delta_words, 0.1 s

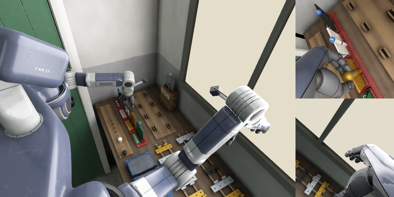R 314 491 377, 0 100 0, 83 0 55, 96, tips 15 -12 123, 21 106 124, 4 106 125, -13 107 122, -28 104 102. L -97 761 770, 20 91 -36, 44 -41 -80, 19, tips 16 -29 124, 24 -63 125, 6 -64 125, -9 -40 58, -21 -40 53. Base. Camera 1749, 0 66 75, 100 0 0

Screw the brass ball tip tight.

R right 0t500500500 L right 1 down 1 away 1 cw 29 close 14t500485496i499506498m500506497r500500499l500499499 B500500500
